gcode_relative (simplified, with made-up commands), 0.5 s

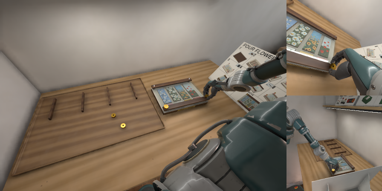R 248 -644 66, 1 2 -100, 81 -58 0, 17, tips 18 31 124, 24 62 125, 6 63 125, -11 43 56, -22 42 51. Base. Head -38 46. Camera 116 -53 557, 55 -42 -72, -61 -79 0

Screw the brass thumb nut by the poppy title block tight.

G91 G1 X0.0 Y1.9 Z-0.2 A0.2 B0.4 C-15.4 S1.6
M100 (thumb) -1.0 1.0 -0.3
